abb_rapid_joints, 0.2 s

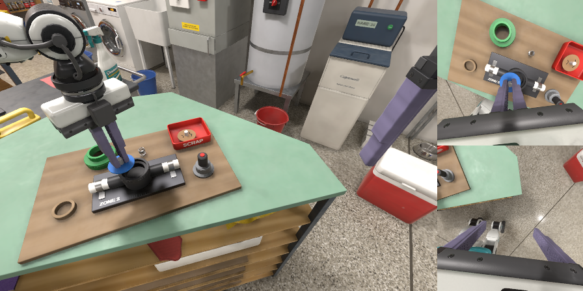R joints -19 132 42 114 132 -88 46, 356 -260 250, 0 0 -100, 0 -100 0, 128. L joints 116 51 -112 106 -75 85 106, 441 251 112, -1 1 -100, 81 -58 -1, 11. Torso joints 364. Base. Camera 152 5 456, 71 5 -70, 7 -100 0
T_ROB_R: MoveAbsJ [-19.2,131.9,42.5,113.9,132.0,-87.6,45.7], vmax, fine, tool0;
T_ROB_R: g_MoveTo 128.0;
T_ROB_L: MoveAbsJ [116.0,51.2,-111.8,106.2,-74.8,85.3,105.6], vmax, fine, tool0;
T_ROB_L: g_MoveTo 10.6;
Set_torso [363.9];
Set_base [0.0,0.0,0.0];

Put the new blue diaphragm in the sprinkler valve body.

T_ROB_R: MoveAbsJ [-19.1,131.9,42.5,113.8,132.2,-87.6,45.7], vmax, fine, tool0;
T_ROB_L: MoveAbsJ [113.6,48.5,-112.3,104.9,-76.0,82.2,106.9], vmax, fine, tool0;
T_ROB_L: g_MoveTo 0.0;
Set_base [-0.2,0.0,0.0];
